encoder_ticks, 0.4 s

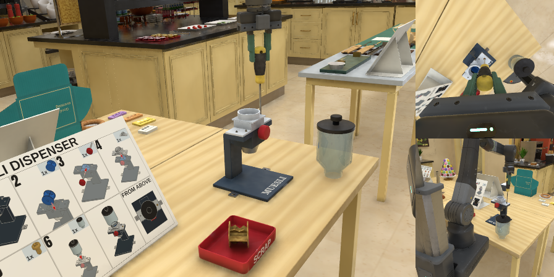R joints 4 30 72 0 78 54, 568 -103 1117, 0 0 -100, -85 -52 0, 31. Torso joints 489. Base. Camera 281 1008 1325, 35 -86 -36, -93 -36 -6
2097,2392,2869,2048,2932,2666,31,489,0,0,2048

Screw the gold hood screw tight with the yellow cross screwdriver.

2097,2391,2874,2048,2927,3096,0,489,0,0,2048
